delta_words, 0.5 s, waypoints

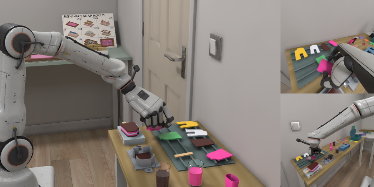R 68 605 1345, 22 94 25, 78 -2 -62, 30, tips 23 31 158, 23 101 157, 9 65 89, -15 61 79, -31 60 72. Base. Camera 1538, 0 33 95, 100 0 0

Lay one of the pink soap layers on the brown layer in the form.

R left 41 down 5 near 122 ccw 35 close 15t500506498i501494498m500500500r500500500l501500500 B500500500
